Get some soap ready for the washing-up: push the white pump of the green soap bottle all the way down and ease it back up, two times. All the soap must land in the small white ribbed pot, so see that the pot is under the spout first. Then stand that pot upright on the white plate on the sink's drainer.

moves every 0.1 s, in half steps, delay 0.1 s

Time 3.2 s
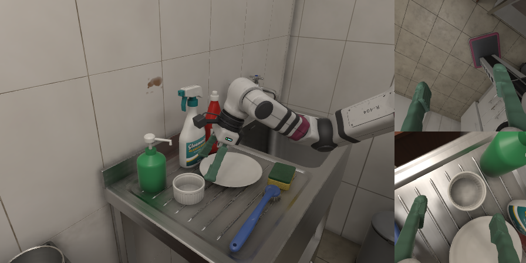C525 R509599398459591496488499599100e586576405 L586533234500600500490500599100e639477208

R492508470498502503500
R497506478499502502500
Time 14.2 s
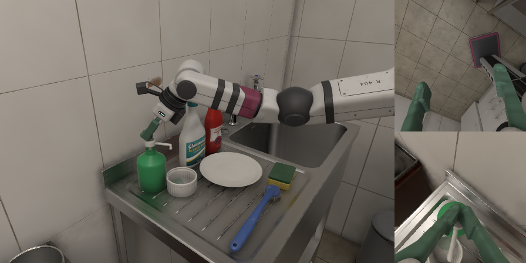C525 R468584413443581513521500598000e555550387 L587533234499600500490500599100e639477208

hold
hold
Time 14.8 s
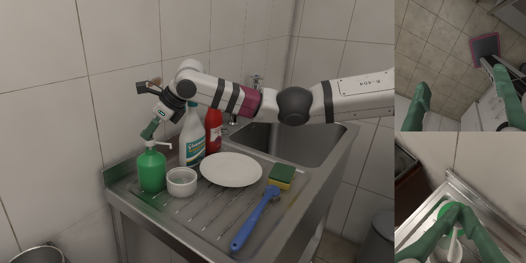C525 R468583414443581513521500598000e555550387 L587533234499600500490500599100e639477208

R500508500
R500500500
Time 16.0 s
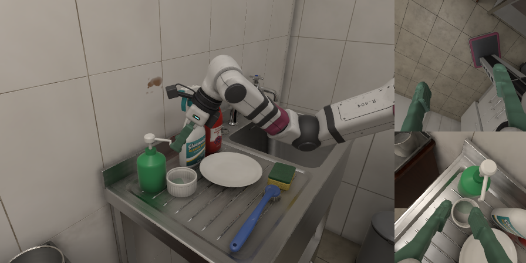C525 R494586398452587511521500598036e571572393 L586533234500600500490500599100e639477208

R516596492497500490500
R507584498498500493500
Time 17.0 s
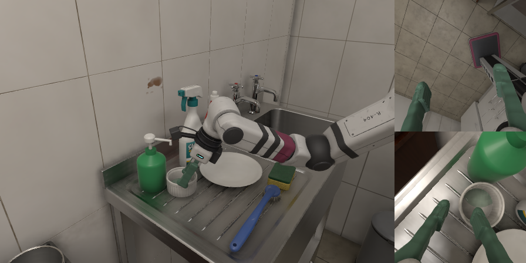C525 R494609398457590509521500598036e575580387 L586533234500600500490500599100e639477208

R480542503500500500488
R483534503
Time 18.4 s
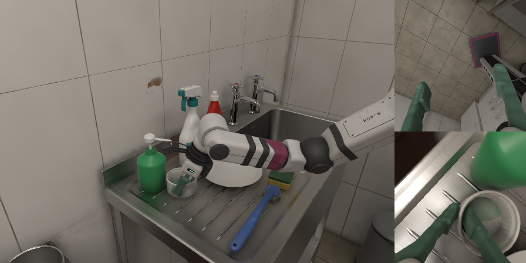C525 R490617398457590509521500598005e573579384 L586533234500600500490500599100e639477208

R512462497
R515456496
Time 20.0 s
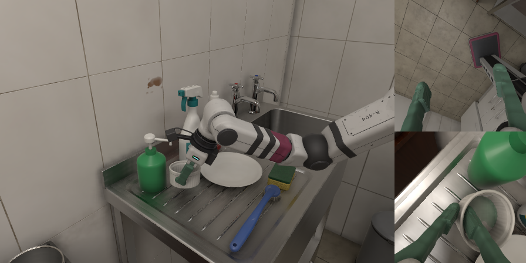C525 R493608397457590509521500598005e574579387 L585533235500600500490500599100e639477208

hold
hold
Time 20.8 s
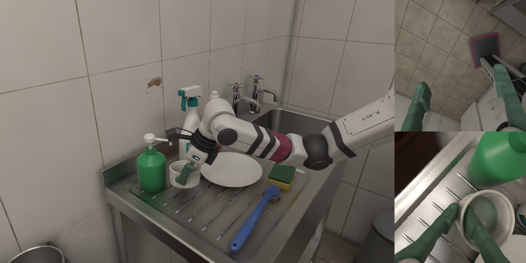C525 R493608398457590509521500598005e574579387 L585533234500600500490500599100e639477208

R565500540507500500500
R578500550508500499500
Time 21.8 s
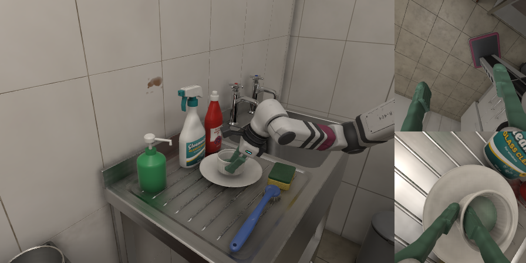C525 R529614419459589521521487597005e610582411 L586533235500600500490500599100e639478208

R500512500
R501504498500500500500
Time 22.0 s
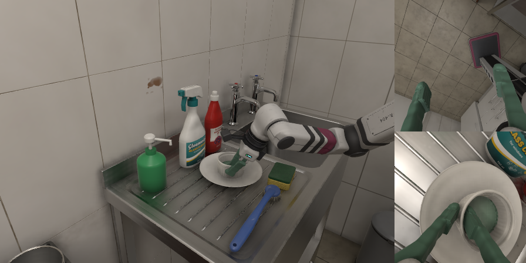C525 R528616419459589522521486597007e611583410 L585533234500600500490500599100e639478208

hold
hold
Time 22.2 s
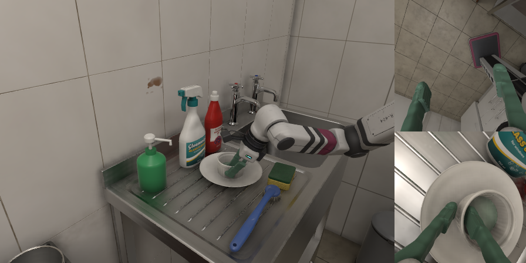C525 R529616419459589522521486597021e611583410 L586534234500600500490500599100e639478208

hold
hold
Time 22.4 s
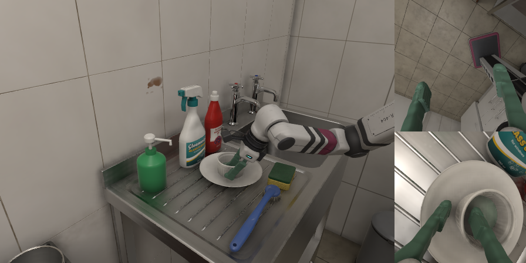C525 R529616419459589522521486597032e611583410 L586533234500600500490500599100e639478208

hold
hold
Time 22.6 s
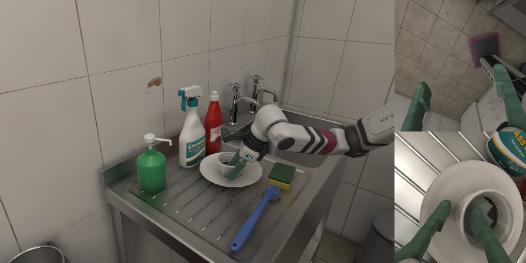C525 R529616419459589522521486597032e611583410 L586533234500600500490500599100e639478208

hold
R511478495
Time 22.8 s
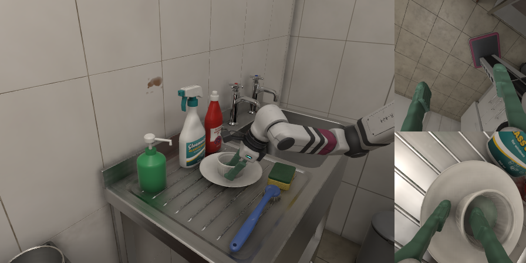C525 R529616419459589522521486597032e611583410 L586533234500600500490500599100e639478208

R520456490
R527440487
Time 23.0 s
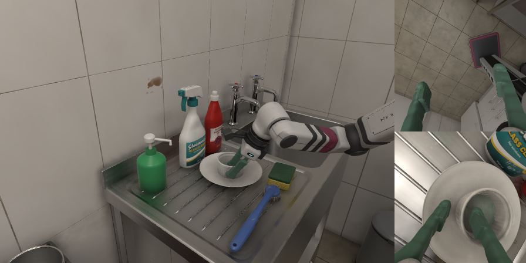C525 R531611418459588522521486597032e612581413 L585534234500600500490500599100e639477208

R530428490500500500540
R530420492500500500540
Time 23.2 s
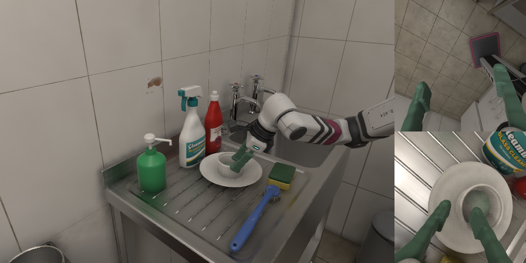C525 R533606417458588522521486597032e613579415 L586533234500600500490500599100e639477208

R529418494498500499540
R525432496498500499540
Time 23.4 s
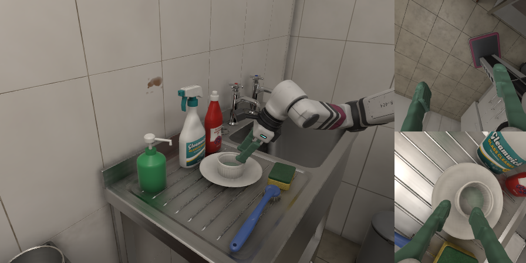C525 R537595416458588522521486597032e615563427 L586534234500600500490500599100e639477208

R520452497498500499540
R510474497498500499540
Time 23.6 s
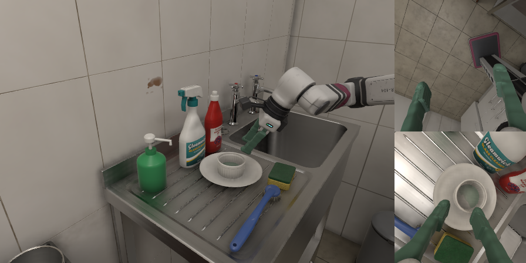C525 R540589416458588522521486597042e617548433 L586533235500600500490500599100e639477208

R502492497498500499540
R498500499500500500540
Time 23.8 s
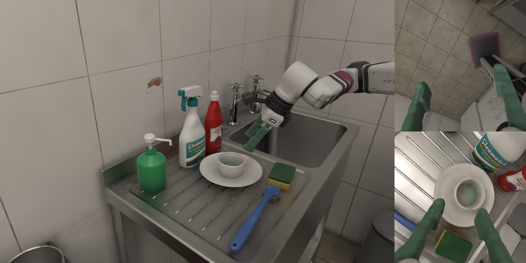C525 R540588416459589522521486597060e617545434 L586533234500600500490500599100e639477208

R499500502500500500540
R500500500
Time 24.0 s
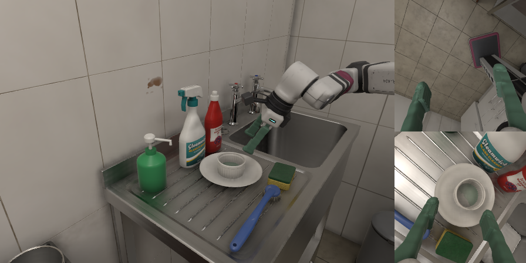C525 R540588416459588522521486597078e617545434 L586534234500600500490500599100e639478208

hold
hold
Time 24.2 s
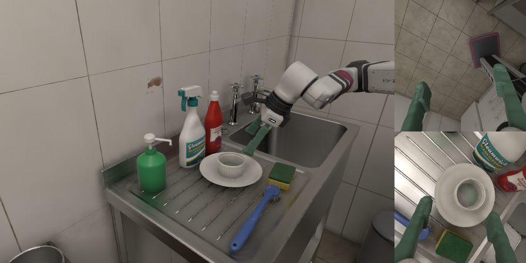C525 R540588416459589521521486597096e617545434 L586533235500600500490500599100e639478208

L500500500
hold
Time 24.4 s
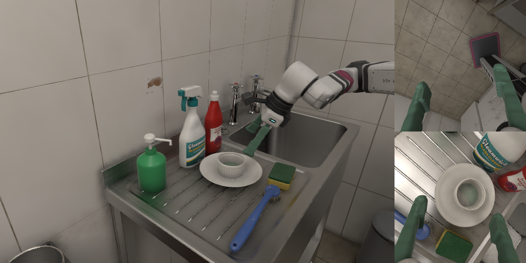C525 R540588416459589521521486597100e617545434 L586533234500600500490500599100e639477208

hold
hold
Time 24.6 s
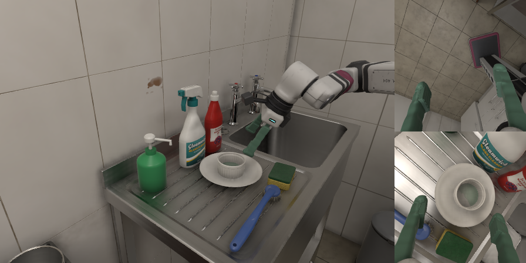C525 R540588416459589522521486597100e617545434 L586533234500600500490500599100e639477208

hold
hold
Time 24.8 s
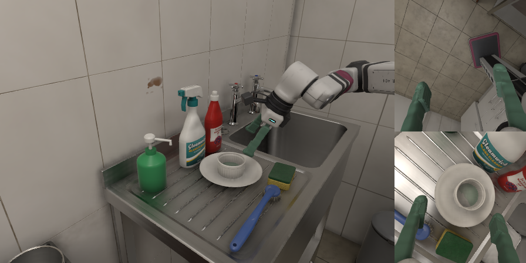C525 R540588416459589522521486597100e617545434 L586533235500600500490500599100e639477208

hold
hold
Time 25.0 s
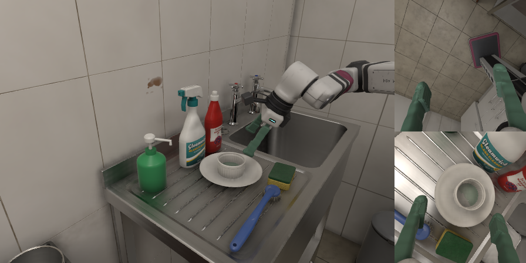C525 R540588416459589522521486597100e617545434 L586533235500600500490500599100e639477208

hold
hold
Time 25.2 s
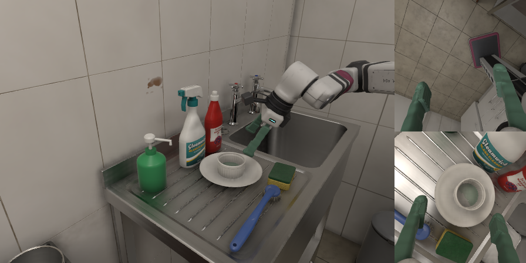C525 R540588416459589522521486597100e617545434 L586533235500600500490500599100e639477208

hold
hold
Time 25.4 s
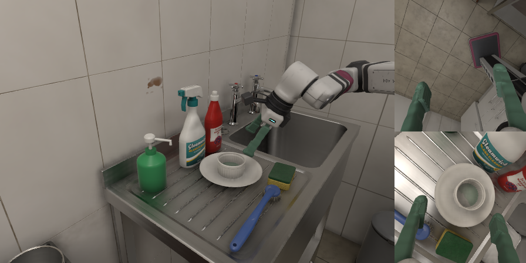C525 R540588416459589522521486597100e617545434 L586533235500600500490500599100e639477208

hold
hold
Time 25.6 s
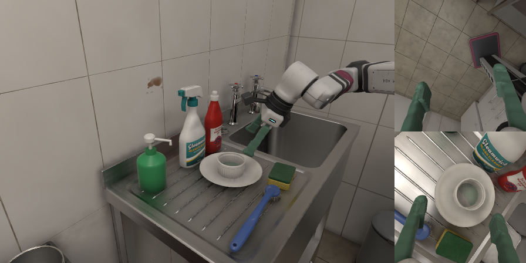C525 R540588416459589522521486597100e617545434 L586533235500600500490500599100e639477208

done
